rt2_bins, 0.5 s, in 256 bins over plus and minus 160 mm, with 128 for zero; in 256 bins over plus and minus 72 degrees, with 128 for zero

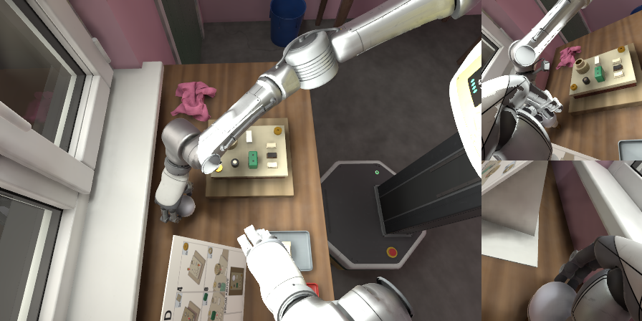R 761 107 87, -1 1 -100, 49 87 0, 55, tips 13 15 134, 26 86 136, 7 86 135, -11 47 60. L 532 268 286, 0 0 -100, -50 87 0, 104, tips 9 10 133, 25 -112 135, 6 -113 135, -11 -113 131. Base. Camera 578 290 871, 2 -37 -93, -100 0 -3

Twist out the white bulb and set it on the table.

0 128 128 128 128 128 128 80 127 120 128 128 136 128 128 136 128 128 126 133 128 128 128 128 128 128 0 128 128 128 128 128 128 128 128 128 128 128 128 128 128 128
